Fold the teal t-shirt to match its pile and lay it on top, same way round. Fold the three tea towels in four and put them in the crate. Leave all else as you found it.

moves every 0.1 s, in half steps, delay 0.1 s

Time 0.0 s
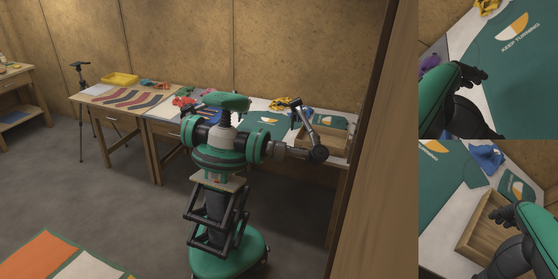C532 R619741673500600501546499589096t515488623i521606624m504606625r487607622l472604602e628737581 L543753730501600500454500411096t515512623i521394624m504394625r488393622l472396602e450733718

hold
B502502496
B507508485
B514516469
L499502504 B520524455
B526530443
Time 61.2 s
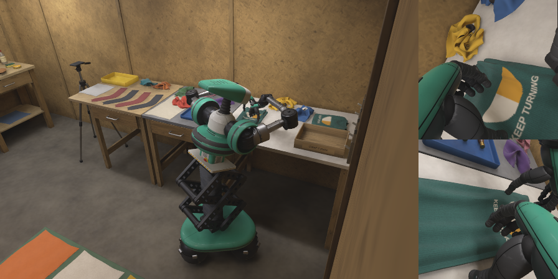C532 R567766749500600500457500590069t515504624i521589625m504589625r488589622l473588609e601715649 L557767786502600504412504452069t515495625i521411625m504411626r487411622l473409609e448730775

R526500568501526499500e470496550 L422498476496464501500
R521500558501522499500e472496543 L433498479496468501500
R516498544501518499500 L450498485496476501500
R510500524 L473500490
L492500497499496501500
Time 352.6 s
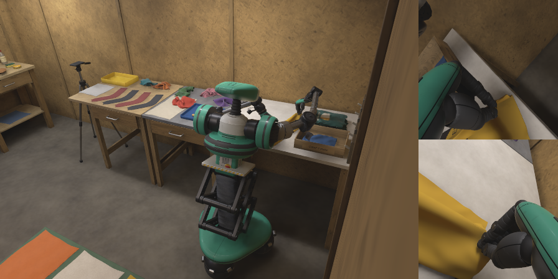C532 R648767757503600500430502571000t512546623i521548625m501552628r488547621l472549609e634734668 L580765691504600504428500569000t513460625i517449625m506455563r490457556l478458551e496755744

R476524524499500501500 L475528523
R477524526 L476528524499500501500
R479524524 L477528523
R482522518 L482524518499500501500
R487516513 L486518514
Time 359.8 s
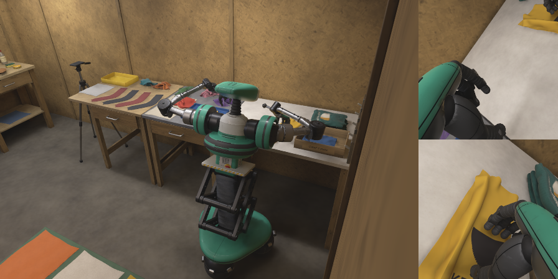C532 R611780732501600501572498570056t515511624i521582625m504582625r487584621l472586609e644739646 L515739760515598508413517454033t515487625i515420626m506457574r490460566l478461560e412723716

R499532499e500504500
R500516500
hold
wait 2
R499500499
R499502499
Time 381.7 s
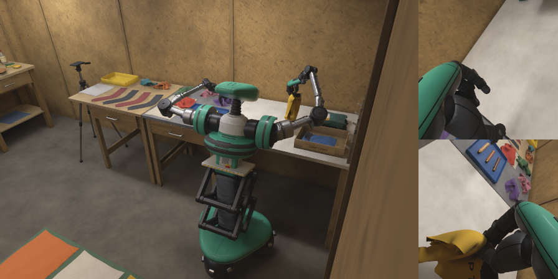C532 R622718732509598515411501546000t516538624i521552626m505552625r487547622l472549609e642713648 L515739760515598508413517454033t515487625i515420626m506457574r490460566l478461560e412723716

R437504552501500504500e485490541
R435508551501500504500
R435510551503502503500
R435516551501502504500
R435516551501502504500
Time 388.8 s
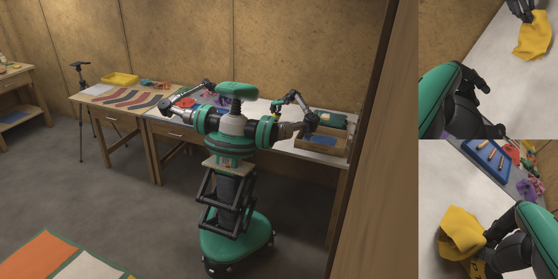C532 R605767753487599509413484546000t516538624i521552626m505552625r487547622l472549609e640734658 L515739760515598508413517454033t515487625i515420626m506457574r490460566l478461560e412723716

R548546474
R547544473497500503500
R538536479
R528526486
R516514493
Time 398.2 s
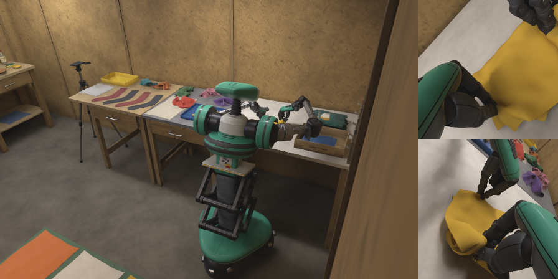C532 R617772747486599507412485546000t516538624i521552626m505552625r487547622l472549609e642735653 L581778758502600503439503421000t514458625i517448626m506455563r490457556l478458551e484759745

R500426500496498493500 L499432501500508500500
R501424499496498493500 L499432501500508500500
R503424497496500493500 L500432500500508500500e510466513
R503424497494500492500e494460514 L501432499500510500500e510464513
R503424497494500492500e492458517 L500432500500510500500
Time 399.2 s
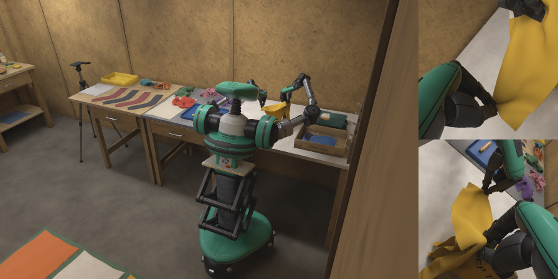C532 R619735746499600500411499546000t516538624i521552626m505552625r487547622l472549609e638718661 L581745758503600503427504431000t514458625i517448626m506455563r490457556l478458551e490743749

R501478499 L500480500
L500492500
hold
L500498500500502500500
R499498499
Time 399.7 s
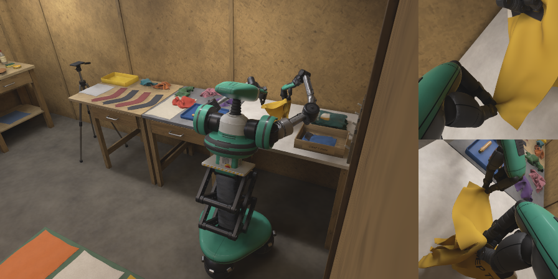C532 R619733746500600499411500546000t516538624i521552626m505552625r487547622l472549609e637716662 L582743758502600503427504432000t514457625i517448626m506455563r490457556l478458551e491741749

hold
hold
hold
hold
hold
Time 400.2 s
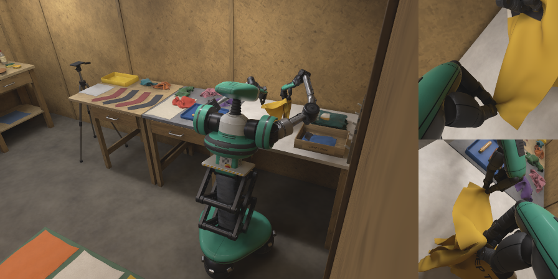C532 R619733746500600499411500545000t516538624i521552626m505552625r487547622l472549609e637716662 L582743758502600503426504433000t514457625i517448626m506455563r490457556l478458551e491741749

hold
hold
hold
hold
hold
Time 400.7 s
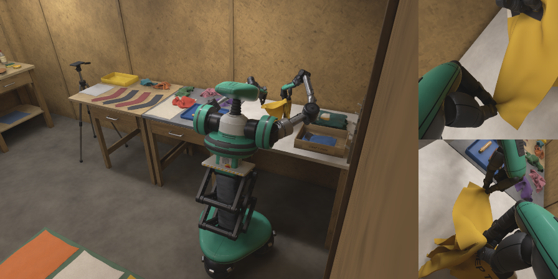C532 R619733746500600499411500546000t516538624i521552626m505552625r487547622l472549609e637716662 L582743758502600503426504433000t514457625i517448626m506455563r490457556l478458551e491741749

hold
hold
hold
hold
hold
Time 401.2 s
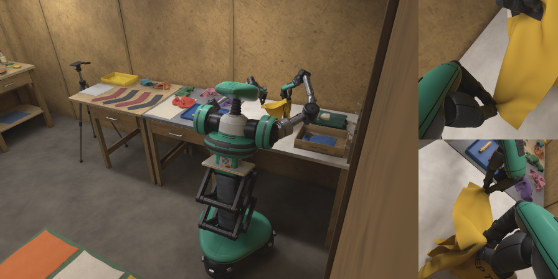C532 R619733746500600499411500546000t516538624i521552626m505552625r487547622l472549609e637716662 L582743758502600503426504433000t514457625i517448626m506455563r490457556l478458551e491741749

hold
hold
hold
hold
hold
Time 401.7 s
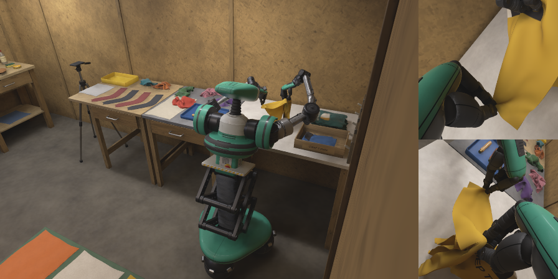C532 R619733746500600499411500546000t516538624i521552626m505552625r487547622l472549609e637716662 L582743758502600503426504433000t514457625i517448626m506455563r490457556l478458551e491741749

hold
hold
hold
hold
hold
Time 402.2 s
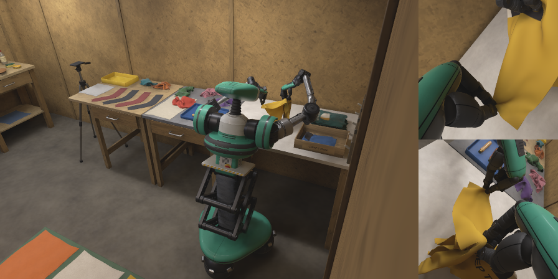C532 R619733746500600499411500546000t516538624i521552626m505552625r487547622l472549609e637716662 L582743758502600503426504433000t514457625i517448626m506455563r490457556l478458551e491741749

hold
hold
hold
hold
hold
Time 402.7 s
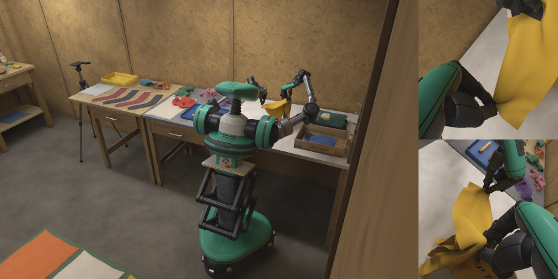C532 R619733746500600499411500546000t516538624i521552626m505552625r487547622l472549609e637716662 L582743758502600503426504433000t514457625i517448626m506455563r490457556l478458551e491741749

hold
hold
hold
hold
hold
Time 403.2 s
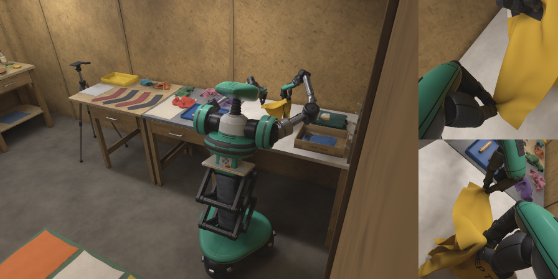C532 R619733746500600499411500546000t516538624i521552626m505552625r487547622l472549609e637716662 L582743758502600503426504433000t514457625i517448626m506455563r490457556l478458551e491741749

hold
hold
hold
hold
R493508504 L492504503
R483520509500502497500 L482508507
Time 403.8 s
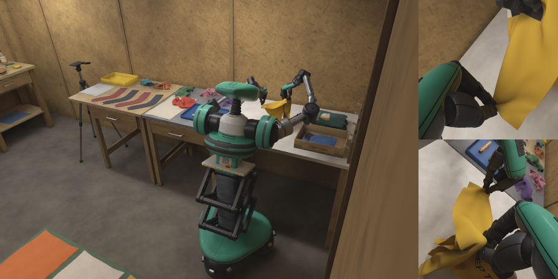C532 R619733746500600500411500546000t516538624i521552626m505552625r487547622l472549609e637716662 L581743758502600503426504433000t514457625i517448626m506455563r490457556l478458551e490742749

R470536516 L470514516
R463544520499502496500 L460520520497498500500
R459550521 L455524523
R456550521499500499500e496512513 L455526523
R459550521499500499500 L455528523
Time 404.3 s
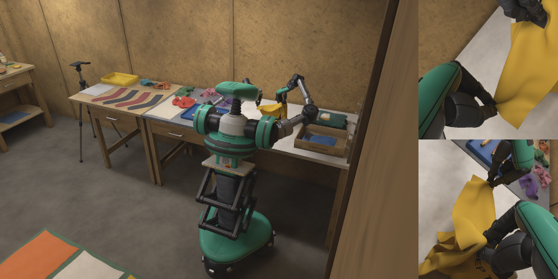C532 R610745751503600498411503546000t516538624i521552626m505552625r487547622l472549609e637720664 L572748763503600502427503432000t514457625i517448626m506455563r490457556l478458551e480746750

R459548521500500497500 L456532521
R458546523 L455534523
R456548521 L456534524
R456548521500500500500 L453536524
R456546521499500499500 L455536523
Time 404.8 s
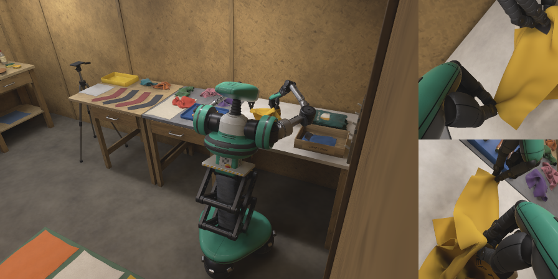C532 R599757756504600498411504546000t516538624i521552626m505552625r487547622l472549609e634725669 L560757769503600502427503432000t514457625i517448626m506455563r490457556l478458551e467752748

R458546523 L455534523
R458546523e485512521 L455530523e443504486
R456546521e485512521 L453528524
R455542523501500501500e483514520 L453524524
R455544523503500503500 L453522524
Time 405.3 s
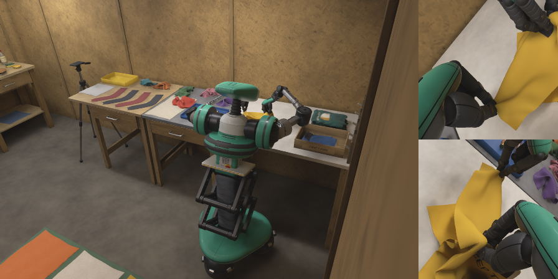C532 R588769762504600497411505546000t516538624i521552626m505552625r487547622l472549609e630729675 L549765775503600502427503432000t514457625i517448626m506455563r490457556l478458551e453754744

R456542524 L453520524
R455544523503500503500 L452520523
R455542523503500506500 L455518523
R463534520 L462514518
R473524513503502503500 L472508514500500500500
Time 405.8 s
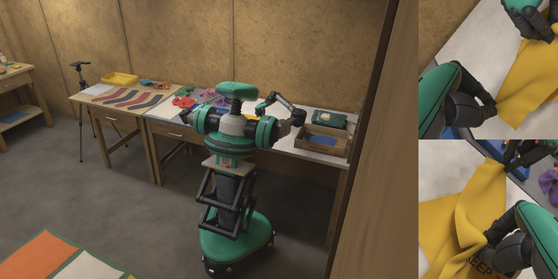C532 R577779768501600499411501546000t516538624i521552626m505552625r487547622l472549609e624734680 L537770781503600502427503432000t514457625i517448626m506455563r490457556l478458551e442753740

R486512506 L484504507
R496504501501500501500
hold
L500498500
hold
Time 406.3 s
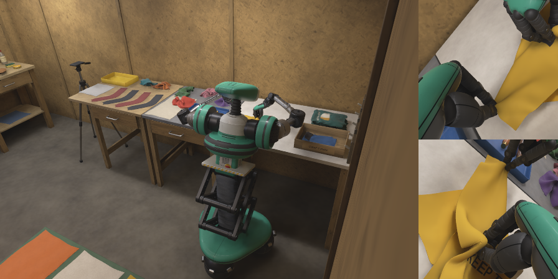C532 R575781769500600500411500546000t516538624i521552626m505552625r487547622l472549609e624735681 L535770782503600502427503432000t514457625i517448626m506455563r490457556l478458551e441753739

L500498500
hold
Rt503531485m500491495
Rt502521491i499489495m500497497r500506500l499505501
Rt500502498i501507500m500509499r499517502l499512501
Rt500487500i501516499m500513500r500519501l499520501
Rt500484501i501516500m500512500r500519501l501518499
Rt500483501i500514499m500512501r501510499
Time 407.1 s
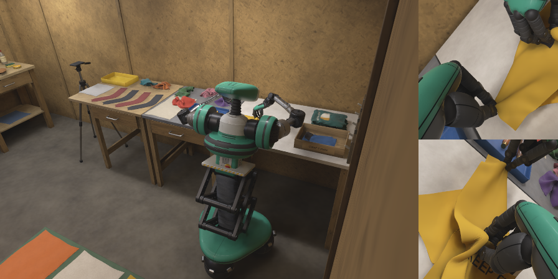C532 R575781769500600500411500546012t515534623i521561626m504562625r487564623l471564611e624735681 L535770782503600502427503432000t514457625i517448626m506455563r490457556l478458551e441753739

Rt500493501i500506500r501504498
Rt500499500i500501499m500504500l501502500
Ri500499500r500500499
hold
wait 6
R501480499500502500500t500494500i500506500m500506500r500506500l500506500
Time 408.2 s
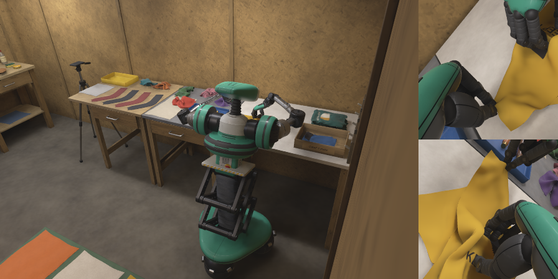C532 R575781769500600500411500546031t515524624i521570625m504570625r488570621l473572610e624735681 L535770782503600502427503432000t514457625i517448626m506455563r490457556l478458551e441753739

R501458499500504500500t500489500i500511500m500510500r500511500l500510500e506474497
R506436497500508500500
R508428494500512500500t500494500
R513436490500516500500
R514452486500520500500
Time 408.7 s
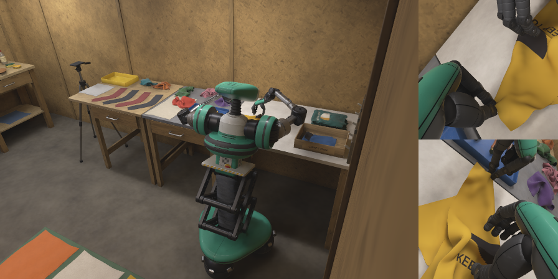C532 R577767768500600500416500554052t515513624i521580625m504580625r487581621l473582610e626728679 L535770782503600502427503432000t514457625i517448626m506455563r490457556l478458551e441753739

R520462480499526501500
R525464474500530503500
R532468467501534501500e537476449
R535472465501536501500e537474443
R537476463501536501500
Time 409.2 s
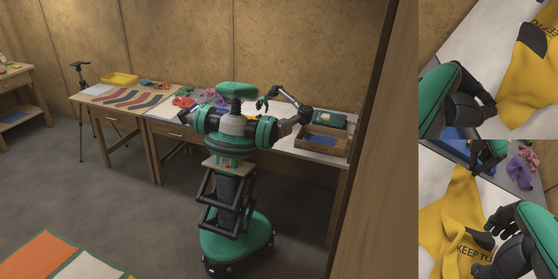C532 R584759761499600502433498574052t515513624i521581625m504580625r487581621l473582610e635723668 L535770782503600502427503432000t514457625i517448626m506455563r490457556l478458551e441752739

R538480462501538501500
R538486462501538501500
R535488465501538501500
R535494467499536501500
R534496472500534500500
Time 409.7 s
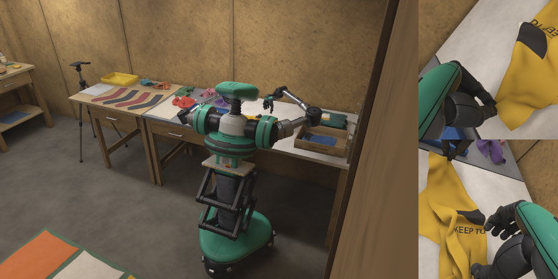C532 R593755752498600504461496592052t515513624i521581625m504580625r488581621l473582610e641720654 L535770782503600502427503432000t514457625i517448626m506455563r490457556l478458551e441753739

R534500472500534500500
R532502473500534500500
R532500473500534500500e510492462
R532502473500532500500e506488469
R534502472500532500500
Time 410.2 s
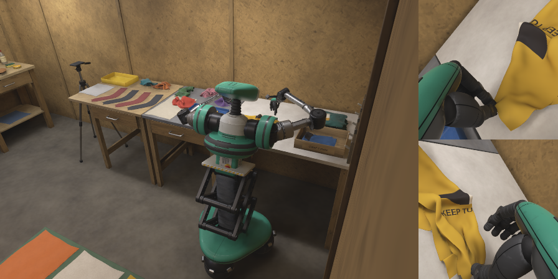C532 R602755745499600505491495599052t515513624i521581625m504580625r488581621l473582610e644718644 L535770782503600502427503432000t514457625i517448626m506455563r490457556l478458551e441753739

R532504473500534500500
R532506473499534499500
R532508476499532499500
R528508480500526500500
R520508486500520500500
